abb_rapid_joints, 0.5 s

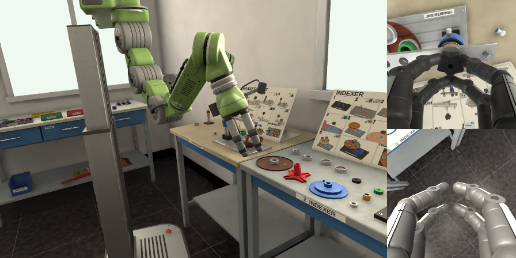R joints 70 25 20 85 134 145 169, 316 -696 239, 29 -22 -93, -36 -93 10, 4, tips 18 -10 147, 18 10 147, -18 10 147, -18 -10 147. L joints -17 5 60 48 58 -147 -10, 546 56 187, 3 1 -100, -8 100 1, 20, tips 18 17 147, 18 -20 146, -18 -7 143, -18 5 142. Torso joints 768. Base. Camera 63 -1243 455, 20 94 -26, 97 -23 -8
T_ROB_R: MoveAbsJ [70.0,24.6,19.9,85.3,134.5,145.1,168.9], vmax, fine, tool0;
T_ROB_R: g_MoveTo 4.2;
T_ROB_R: Set_thumb [18.4,-9.9,146.7];
T_ROB_R: Set_index [18.4,10.3,147.0];
T_ROB_R: Set_middle [-18.4,10.3,147.0];
T_ROB_R: Set_ring [-18.4,-9.9,146.9];
T_ROB_L: MoveAbsJ [-17.2,5.3,59.9,48.4,58.0,-146.5,-9.6], vmax, fine, tool0;
T_ROB_L: g_MoveTo 20.1;
T_ROB_L: Set_thumb [17.9,16.6,146.9];
T_ROB_L: Set_index [18.4,-19.6,146.2];
T_ROB_L: Set_middle [-18.4,-7.0,143.0];
T_ROB_L: Set_ring [-18.4,4.9,142.5];
Set_torso [768.4];
Set_base [0.0,0.0,0.0];

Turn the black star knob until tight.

T_ROB_R: g_MoveTo 4.0;
T_ROB_R: Set_thumb [18.4,-10.1,146.5];
T_ROB_R: Set_index [18.4,9.9,146.4];
T_ROB_R: Set_middle [-18.4,9.9,146.4];
T_ROB_R: Set_ring [-18.4,-9.8,147.0];
T_ROB_L: MoveAbsJ [-17.2,5.3,60.0,48.4,58.0,-146.6,-9.6], vmax, fine, tool0;
T_ROB_L: g_MoveTo 31.6;
T_ROB_L: Set_thumb [17.9,23.6,146.8];
T_ROB_L: Set_index [18.4,-27.1,146.5];
T_ROB_L: Set_middle [-18.4,-16.3,144.4];
T_ROB_L: Set_ring [-18.4,15.3,143.7];
Set_base [-0.2,-0.2,0.0];
